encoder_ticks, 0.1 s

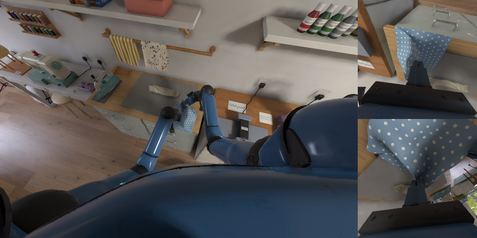R joints 9 15 89 32 -88 -37, 595 -177 995, 33 49 -81, -57 79 25, 3. L joints -37 11 99 4 -84 6, 481 -103 994, 31 -31 -90, 54 84 -10, 2. Torso joints 807. Base. Camera 94 -15 1715, 47 -11 -88, -23 -97 0
2152,2221,3065,2417,1047,1629,3,1628,2172,3174,2088,1088,2118,2,807,0,0,2048

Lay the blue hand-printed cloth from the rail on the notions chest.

2111,2242,3016,2370,1069,1652,0,1649,2184,3129,2091,1082,2107,0,807,0,0,2048
